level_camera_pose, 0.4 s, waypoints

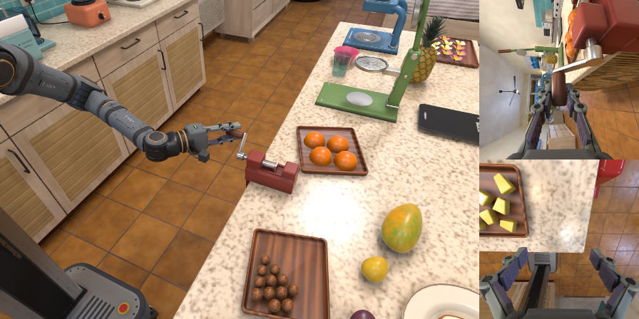R -190 546 -79, 0 100 0, -41 0 -91, 106. L -21 546 672, 89 13 43, -7 99 -15, 23. Camera 651, -1 70 71, 100 1 0
R452636230500600500459500409106 L495637418589513543493599485023

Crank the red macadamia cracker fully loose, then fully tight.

L485635397590513543493599485020
